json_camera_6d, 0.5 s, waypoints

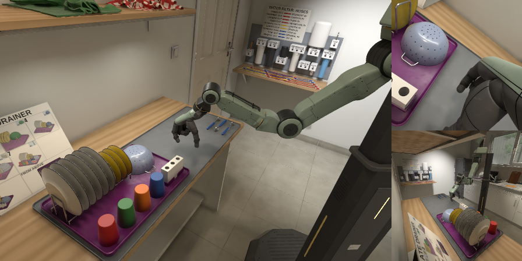R -44 49 1087, 4 91 41, -86 -17 48, 56, tips 20 1 149, 20 100 148, 8 52 90, -13 49 79. Base. Camera 726, 9 -85 -52
{"arm": {"position": [-0.044, 0.049, 1.087], "rotation": [-0.505, 0.372, -0.779, -0.862, -0.172, 0.477], "gripper": 0.056, "thumb": [0.020, 0.001, 0.149], "index": [0.020, 0.100, 0.148], "middle": [0.008, 0.052, 0.090], "ring": [-0.013, 0.049, 0.079]}, "base": [0.000, 0.000, 0.000]}

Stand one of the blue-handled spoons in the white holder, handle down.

{"arm": {"position": [0.014, -0.007, 1.218], "rotation": [-0.500, 0.287, -0.817, -0.860, -0.054, 0.507], "gripper": 0.030, "thumb": [0.021, 0.020, 0.133], "index": [0.023, 0.081, 0.130], "middle": [0.007, 0.053, 0.090], "ring": [-0.014, 0.049, 0.079]}, "base": [0.000, 0.000, 0.000]}
